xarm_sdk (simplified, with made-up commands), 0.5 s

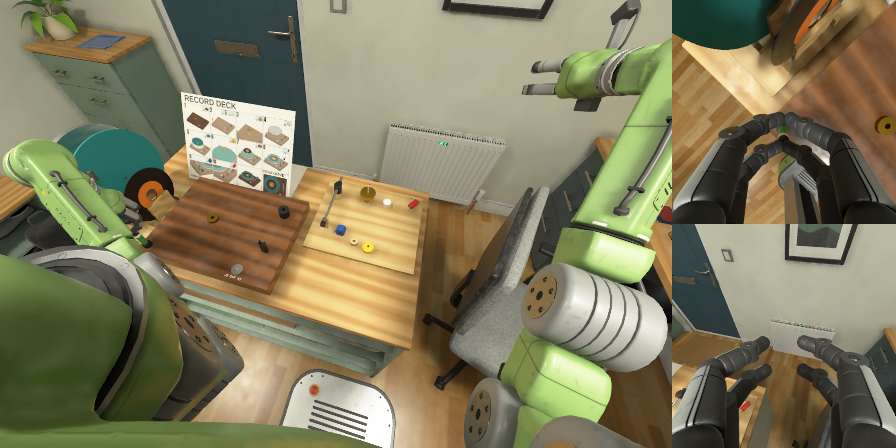R 729 -253 462, 87 18 -46, 22 -97 4, 30, tips 18 -23 147, 18 23 147, -18 23 146, -18 -23 147. L 351 664 143, 14 12 -98, 68 -73 1, 0, tips 18 7 146, 18 -6 146, -18 -7 145, -18 5 145. Base. Head 15 54. Camera 103 18 706, 57 15 -81, 26 -97 0
right.set_servo_cartesian([728.6, -252.9, 461.7, 175.3, -62.6, 16.8])
right.set_gripper_position(201)
right.move_thumb(18.4, -23.0, 146.6)
right.move_index(18.4, 22.9, 146.7)
right.move_middle(-18.4, 22.9, 146.4)
right.move_ring(-18.4, -23.0, 146.9)
left.set_servo_cartesian([350.6, 663.6, 142.7, 179.5, -10.5, 43.1])
left.set_gripper_position(0)
left.move_thumb(18.4, 7.2, 146.1)
left.move_index(18.4, -5.7, 146.2)
left.move_middle(-18.4, -7.2, 145.5)
left.move_ring(-18.4, 5.3, 145.3)
base.move(0.0, 0.0, 0.0)
head.move(14.9, 54.0)

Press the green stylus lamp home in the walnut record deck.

right.set_servo_cartesian([728.7, -253.2, 461.7, 175.3, -62.6, 16.9])
right.set_gripper_position(203)
right.move_index(18.4, 23.1, 146.8)
right.move_middle(-18.4, 22.5, 146.9)
right.move_ring(-18.4, -22.6, 146.9)
left.set_servo_cartesian([350.8, 663.1, 120.9, 179.4, -10.4, 43.1])
left.move_thumb(18.4, 4.9, 145.1)
left.move_index(18.4, -1.5, 144.3)
left.move_middle(-18.4, -2.8, 143.9)
left.move_ring(-18.4, 3.2, 144.3)
